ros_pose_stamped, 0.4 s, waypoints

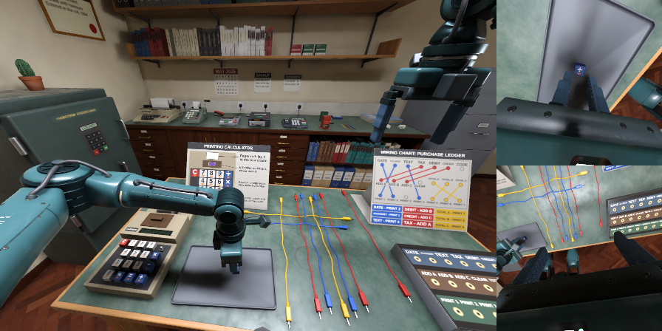R 463 -296 1197, 0 0 -100, 0 -100 0, 110. L 378 64 857, 0 0 -100, -99 -13 0, 27. Base. Camera 119 6 1318, 86 6 -51, 7 -100 0
right_pose: {position: {x: 0.4626, y: -0.2957, z: 1.1970}, orientation: {x: -1.000, y: 0.001, z: 0.000, w: 0.000}}
right_gripper: {position: 0.1100}
left_pose: {position: {x: 0.3775, y: 0.0642, z: 0.8566}, orientation: {x: -0.751, y: 0.660, z: 0.000, w: 0.000}}
left_gripper: {position: 0.0270}
base: {forward: 0.0000, left: 0.0000, turn_left: 0.000}

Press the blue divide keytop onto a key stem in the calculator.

right_pose: {position: {x: 0.4625, y: -0.2951, z: 1.1970}, orientation: {x: -1.000, y: 0.001, z: 0.000, w: 0.001}}
left_pose: {position: {x: 0.3779, y: 0.0607, z: 0.8457}, orientation: {x: -0.751, y: 0.660, z: -0.003, w: -0.001}}
